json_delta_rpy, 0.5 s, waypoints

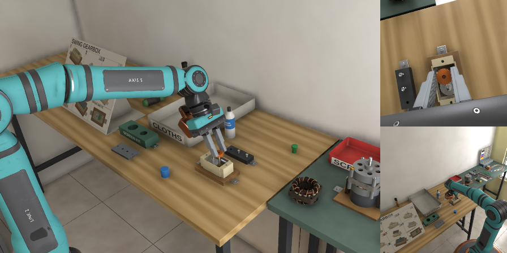R 549 -184 89, -1 -44 -90, -100 2 0, 25. Camera -139 -850 762, 57 64 -52, 71 -70 -9

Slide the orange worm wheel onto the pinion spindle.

{"arm": {"position": {"x": -0.4, "y": 0.6, "z": -24.6}, "rotation": {"roll": 0.0, "pitch": 0.0, "yaw": 0.1}, "grip": 0.17}}
